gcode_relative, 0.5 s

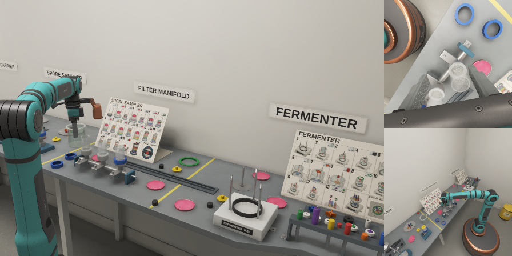R 371 417 200, 1 -1 -100, 35 94 -1, 72. Base. Camera -167 -1050 745, 62 72 -33, 76 -64 3

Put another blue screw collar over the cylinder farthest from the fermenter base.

G91 G1 X-46.4 Y75.3 Z-97.4 A0.1 B0.0 C25.5 S72.2
